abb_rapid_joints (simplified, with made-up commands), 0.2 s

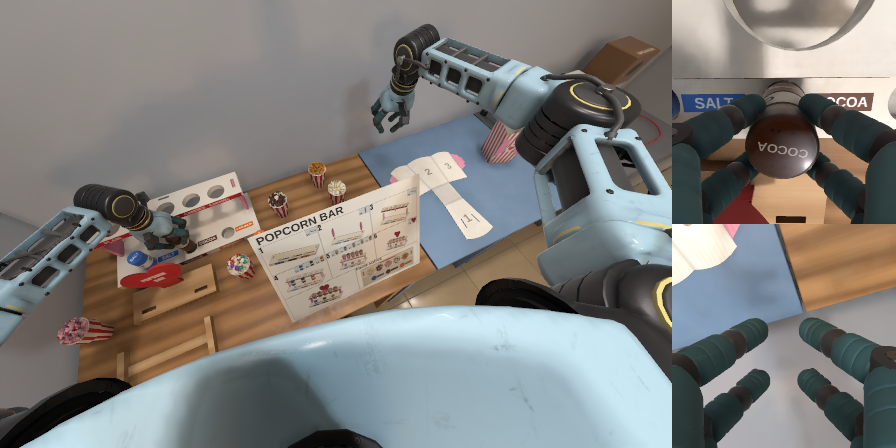R joints 86 39 -91 64 -98 72 122, 648 -289 239, 26 -1 -97, 11 99 2, 17, tips 19 -17 131, 19 17 131, -19 17 131, -19 -17 131. L joints 34 61 -48 92 61 -75 126, 484 376 95, 12 3 -99, 21 -98 0, 18, tips 19 16 130, 19 -18 131, -19 -18 130, -19 16 130. Torso joints 803. Base. Head -13 62. Camera 118 -14 684, 46 -11 -88, -22 -97 0
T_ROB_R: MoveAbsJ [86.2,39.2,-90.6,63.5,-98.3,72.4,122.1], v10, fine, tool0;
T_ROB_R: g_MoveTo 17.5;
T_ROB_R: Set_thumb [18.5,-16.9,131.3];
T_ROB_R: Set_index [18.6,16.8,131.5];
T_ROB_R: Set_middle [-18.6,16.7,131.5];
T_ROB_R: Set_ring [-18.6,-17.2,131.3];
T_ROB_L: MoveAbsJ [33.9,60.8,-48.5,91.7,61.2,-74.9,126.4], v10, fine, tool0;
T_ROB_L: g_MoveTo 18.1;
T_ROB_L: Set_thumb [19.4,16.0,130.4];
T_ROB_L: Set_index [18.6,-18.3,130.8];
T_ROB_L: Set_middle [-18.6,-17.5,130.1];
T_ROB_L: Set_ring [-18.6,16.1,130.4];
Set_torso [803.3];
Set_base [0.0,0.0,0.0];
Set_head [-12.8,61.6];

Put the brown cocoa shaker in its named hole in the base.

T_ROB_R: g_MoveTo 17.8;
T_ROB_R: Set_thumb [18.5,-17.2,131.5];
T_ROB_R: Set_index [18.6,16.9,131.4];
T_ROB_R: Set_middle [-18.6,16.8,131.4];
T_ROB_R: Set_ring [-18.6,-17.3,131.2];
T_ROB_L: MoveAbsJ [34.6,59.6,-48.9,90.0,61.1,-76.2,125.7], v40, fine, tool0;
T_ROB_L: g_MoveTo 3.6;
T_ROB_L: Set_thumb [18.9,6.0,127.0];
T_ROB_L: Set_index [18.6,0.7,123.4];
T_ROB_L: Set_middle [-18.6,-1.4,123.8];
T_ROB_L: Set_ring [-18.6,-1.3,123.0];
